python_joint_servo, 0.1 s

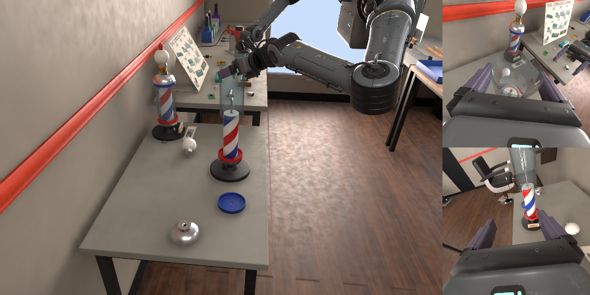R joints 78 57 -118 99 -4 45 -123, 438 -123 330, -8 95 -31, 99 6 -9, 90. L joints 30 67 -44 133 -30 -24 -102, 479 144 433, 64 -58 -50, -67 -74 0, 92. Torso joints 569. Base. Camera 402 1251 822, 9 -84 -54, -99 -11 0
right.servo_j([1.369, 0.989, -2.056, 1.721, -0.064, 0.780, -2.142])
right.gripper.move(0.090)
left.servo_j([0.529, 1.169, -0.761, 2.325, -0.527, -0.426, -1.779])
left.gripper.move(0.092)
torso.move(0.569)
base.move(0.000, 0.000, 0.000)

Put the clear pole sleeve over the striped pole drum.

left.servo_j([0.410, 1.134, -0.815, 2.248, -0.364, -0.415, -1.969])
left.gripper.move(0.086)
